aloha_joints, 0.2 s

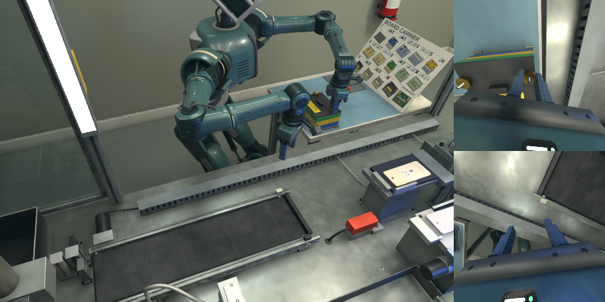R joints 111 69 -100 113 -80 96 51, 401 -323 160, 0 -1 -100, -14 -99 1, 60. L joints 95 27 -99 92 95 -83 -89, 481 90 70, 0 0 -100, 45 -89 0, 23. Torso joints 341. Base. Camera 555 -1099 894, -31 65 -69, 90 43 -1
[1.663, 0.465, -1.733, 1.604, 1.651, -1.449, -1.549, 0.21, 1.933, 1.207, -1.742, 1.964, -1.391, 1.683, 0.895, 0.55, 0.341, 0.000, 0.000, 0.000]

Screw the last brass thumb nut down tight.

[1.662, 0.461, -1.741, 1.600, 1.651, -1.440, -1.785, 0.14, 1.928, 1.209, -1.746, 1.966, -1.396, 1.676, 0.895, 0.55, 0.344, 0.000, 0.000, 0.000]
